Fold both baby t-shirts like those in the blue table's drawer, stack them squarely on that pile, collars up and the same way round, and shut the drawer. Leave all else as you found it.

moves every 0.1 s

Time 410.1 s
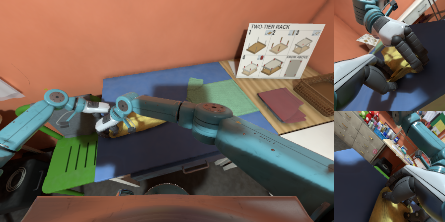C554 R436627309487599498403487480014t515533624i521562625m504562625e529569291 L432627331519598505406519473021t515471624i522435625m504435626e382578257 E500555

R496500499499500501500t500491500i500506500m500507500 L494500499500500499500t500506500i500491499m500490499
R497500500500500501500t500496500i500502500m500502500 L494500499t500502500i500495499m500494499
R497500500500500502500t501493500i500507500m500507500 L494500498t500508501i499492500m500493500
R497497499500500502500t501488500i500510500m500511500 L494498498500499500500t500512500i499491500m500492500
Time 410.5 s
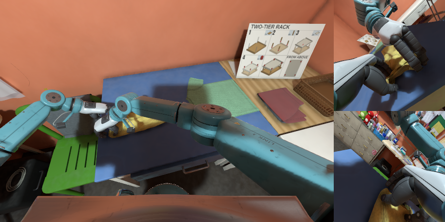C554 R434627309486599497403485480026t515526624i521568625m504567625e528570291 L429627330519598505406520473035t515476624i522426625m504426625e381577256 E500555

R500484498499502503500t501486500i500510500 L495485500500496501500t500516500i499488501m500489500
R503469498499503503500t500489500 L496470502499493503500t500514500m500491500
R505461498499503503500t500497500 L497462503498491504500t500507500
R507463499500504503500t500503500 L498464503498490504500t501500500i500501500m500500501
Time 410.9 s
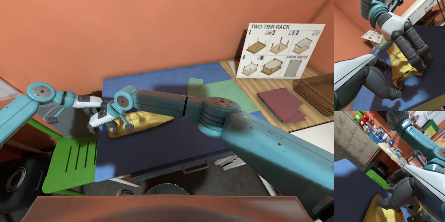C554 R435614308481598497403481484049t515513624i521577625m504577625e534567295 L427615331515599506408516463062t515492625i521414626m504414625e377572254 E500555

R522476506499507501500 L500476504498490504500t501498500m500501500
R538489514499510498500t500503500i500499500m500499500e542493516 L503488505499491503500t500497500m500503500
R548496519499512497500t500504500i500497500e547493514 L505496506499491502500t500496500i500501500m500501500
R548497520499512496500t500502500i500498500m500498500 L504497506498491501500t500491500i500505500m500503500
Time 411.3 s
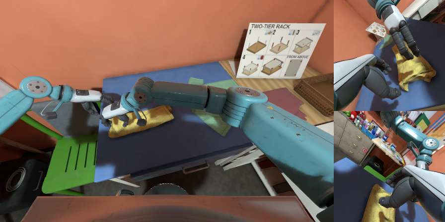C554 R450609313483598499402483498043t516518624i521576625m504576625e550564300 L428610333510599505414511451056t515488625i521417625m504417625e375569254 E500555

R548497520499512496500t500504500i500498500 L504496506498491501500t500499500i500501500m500501500
R548498520499512496500t499501500 L505496506499491502500t500492499i500507499m500505499
R548497520499512496500t500503500i500498500 L505496506499491502500t500501500i500502500m500502500
R548497520499511496500t499500500i500499500m500499500 L505496505499491502500t500496500i500503500m500502500
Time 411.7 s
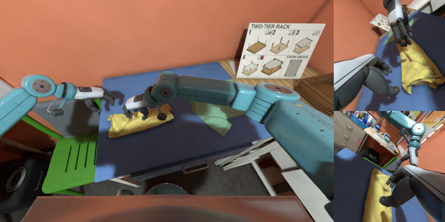C554 R471608322488599501402488516039t515520624i521574625m504575625e568562301 L430608335507600504421508440047t515483624i521422625m504420625e376569256 E500555

R547497520499511496500t500503500i500498500 L504496505498492502500t501489498i500507499m500504499
R548498519498512496500t499500500i500499500m500498500e536490495 L504497506498492502500t500499500i500503500m500504500
R548497520499512496500t500503500i500498500m500499500 L505497506499491502500t500497500i500503500m500502500
R548497520499512496500t500499500i501500500m500498500 L505496506499491502500t499503501i500500501
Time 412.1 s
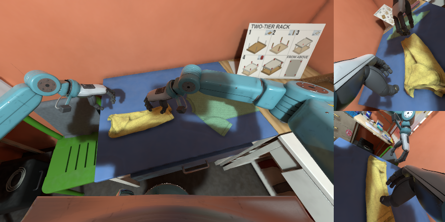C554 R491607330493600501406493532036t515522624i521572625m504574625e583558299 L432607337504600503429504430038t516478624i521426625m504424625e377569258 E500555

R547497520499512496500t500499500 L504496505498491502500t499500500
R547497520499512496500t501500500i500499500m500498500 L504496506498491502500t500494499i500504499m500503500
R547497520499512496500t500504500i499498500m501500500 L504496506499491502500t500499500i500502500m500504500
R545498518499511496500t500501500i500499500m500499500 L504497506499492502500t500501500m500501500
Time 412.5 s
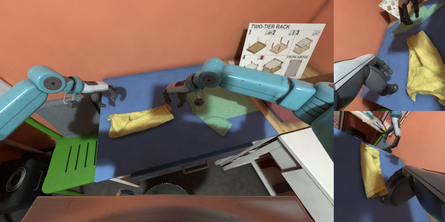C554 R511605338499600500412499548034t515523624i521571625m504572625e596556294 L433605340501600501438501421034t515476624i521428625m504427625e379570261 E500555

R529498512500507498500 L503498504499495501500t500495500i500504500m500501500
R511499505500503499500 Lt500501500i501500500m500501500
L499500500500499500500i500499500m500502500
Li500498500
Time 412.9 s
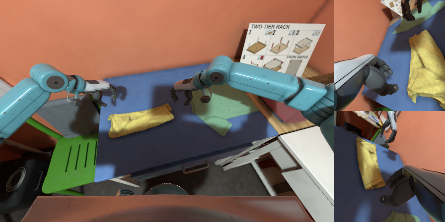C554 R516605340500600500415500552034t515522624i522571625m504571625e600554292 L434605340500600500441500419034t515477624i521429625m504428625e380570263 E500555

hold
R497503500t500502500e498498502 L505503498500497500500t500499500i500501500
R491507499t501508498i499495499m500498499 L513508494500490500500t501495499i500504499m500501500
R487511498t500504500i500496500m500496500 L520511490500485500500t500500501i500501500m500499500e505509498
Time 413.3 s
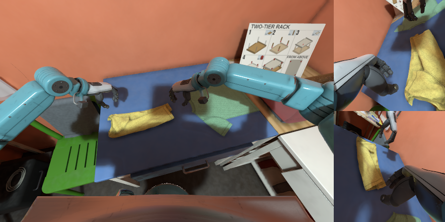C554 R514607340500600500415500552028t516526624i521569625m504570624e598554293 L437607339500600500449500414030t515475624i521431625m504428625e381572262 E500555

R485513497t500508498i500495499m500497499 L522512489500483500500t500494499i500504499m500502499
R486512498t499498501i500501501m500500501 L522512489500483500500t500500501i500500501m500502501
R485512498t500498501i500501501 L522512489500483500500t500497499i500501500m500501500
R486512498t501506499i500495499m500498500 L522512490500483500500t501492498i500505499m500502500
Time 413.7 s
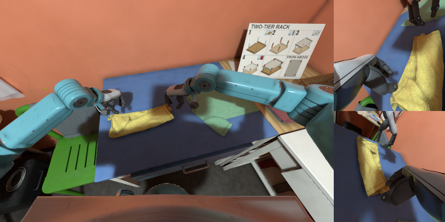C554 R508612339500600500415500552027t515527624i521568626m504569625e594558295 L446612334500600500471500404027t515473624i521432625m504430625e385578262 E500555

R485512497t500501500i500498500m500498500 L522512490500483500500t500501500i500501500m500501500
R486512498t500503500i500496500m500495500 L522512490500483500500t500496500i500503500m500502500
R486512497t499501501i500497501 L522512489500483500500t499504502i500499501
R486512497i500496500m500495500 L522512489500484500500t500501500
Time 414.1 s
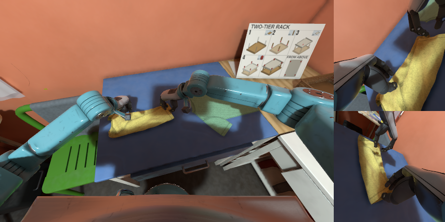C554 R502617338500600500415500552017t515531624i521563626m504564625e589561296 L455617330501600500495500400023t515471624i521434625m504432625e395587264 E500555

R486512498t500503500i500495500m500495500 L521512490500484501500t500494499i500505499m500503500
R488513498t500504500m500495500 L517513492500487501500t500499500i500501500m500499500
R494516499t501507498i500495498m500498499 L509515496500493500500t500495499i500503499m500501500
R498517500t500501500i500499500m500498500 L502517499t500504501i500497501m500501501
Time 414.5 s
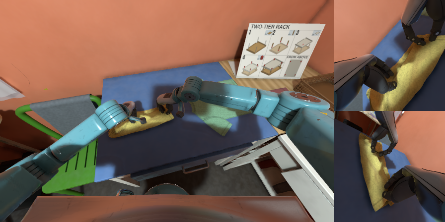C554 R498623337500600500415500552007t516536623i521557624m504559625e584564296 L460623327500600500510500401018t515468623i521437625m504433625e404594264 E500555

R500518500t500504499i500497499m500498500 L500518500
R502515498t501511497i499492498m500496499 L500515499t500507501i500494501m500498500
R503508495t500499500i499500500m500499500 Li500496500
R505502492t500502500i500499500m500499500 L500502499t500506500i500496500m500496500
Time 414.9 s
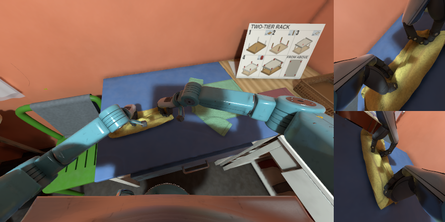C554 R498628336500600500415500552000t516540623i520554624m504557625e584567295 L460627327500600500510500401026t515473624i521432626m504432625e404595261 E500555

R506501491t500503499i500498499m500498499 L500501498t500508500i500494500m500494500
R506501492t500502499i500498499m500498499 Lt500508500
R505501492t500499500i500499500m500499500 L500501498t500511500i500492499m500492500
R505501492t500497502i500501501m500501501 Lt500510500
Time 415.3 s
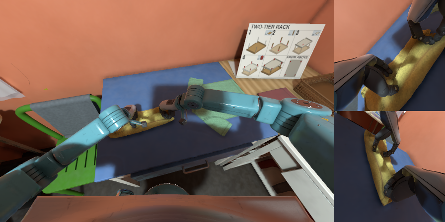C554 R501628333500600500415500552000t515542622i521554624m504555624e587568293 L461627327500600500510500401040t516480624i521425625m504425625e404595261 E500555

R505501491t500496502e507498498 L500501498t500512500i500491500m500491500
R505501491 Lt499511500i500495500m500493500
R505501491 L500501498t499512500i500496501m500491500
R505501491 Lt499511500i500497501m500492500
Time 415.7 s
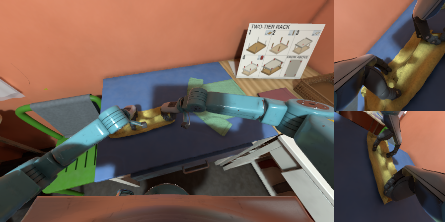C554 R502628330500600500415500552000t515542623i521555625m504556625e590567292 L461627326500600500510500401057t516490624i521419625m504417625e403595261 E500555

R506501491t500496501 Lt499510500i500495501m500491500
R506502491 L500500499t499509500i500493500m500491500
R506502492t500496501 L500500499t500507499i500491499m500492499
R505502492 L500501499t500507499i500489499m500492499
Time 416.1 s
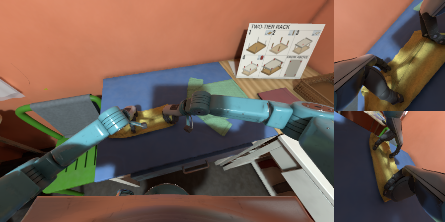C554 R505628326500600500415500552002t515539623i521556625m504556625e593568291 L461628325500600500510500400080t515502624i521410625m504406624e403595260 E500555

R506502491 L500500499i500491499
R505502492 L500500499t500502500
R504502495 Lt500493501i500504500m500502501
R508492500500497500500i500501500 L499491500500503500500t500484502i500511501m500507501
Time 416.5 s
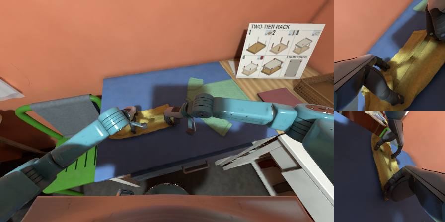C554 R506627323500600500414500552004t515538624i521556625m504558625e595568289 L461627325500600500510500400081t515501624i521406625m504403625e403595260 E500555

R516474505500493500500t500497500i500503500m500501500 L496473501500509500500t501476501i500516501m500510501
R522459509500489500500t500494500i500506500m500505500 L494459502500513500500t501479500i500514500m500509500e482481514
R524453511499488500500t500491500i500509500m500509500 L492455501500514500500t500508499i500494499m500499500e481477516
R518463509499490500500m500507500 L494465501500511500500
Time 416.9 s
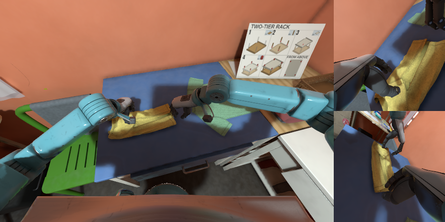C554 R515611327500600500408500539018t515530624i521563625m504564625e603557289 L458611326500600500492500400061t516489625i521414625m504410625e397588265 E500555

R509480505 L497482500500506500500i500490500
hold
R500499500
hold
B499501501
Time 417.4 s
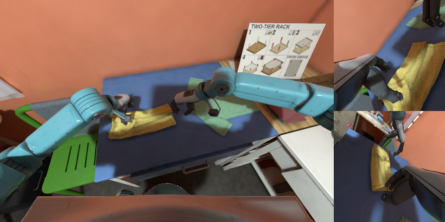C554 R516609327500600500407500536023t515528624i521565625m504566625e604554289 L458609325500600500489500401075t515498624i521408625m504408625e395586266 E500555

B494508511
L500500500 B487520527
B481529540
B481529541
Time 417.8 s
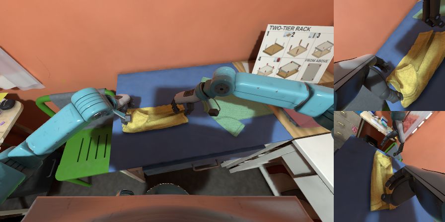C554 R517609327500600500407500536023t515528624i521565625m504566625e608554288 L458609326500600500489500401075t515498624i521408625m504408625e399586269 E500555

B487521529
hold
hold
hold
